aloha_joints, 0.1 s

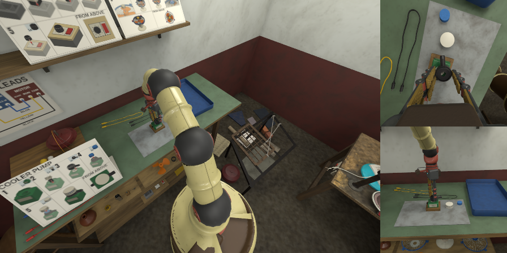R joints 24 37 25 69 0 49 60, 668 -283 101, 0 0 -100, -99 -11 0, 45. Torso joints 280. Camera 28 128 926, 39 -49 -78, -78 -63 0
[0.417, 0.643, 0.430, 1.206, -0.006, 0.858, 1.052, 0.34, 0.280]

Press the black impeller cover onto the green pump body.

[0.407, 0.663, 0.420, 1.182, -0.002, 0.869, 1.326, 0.27, 0.280]
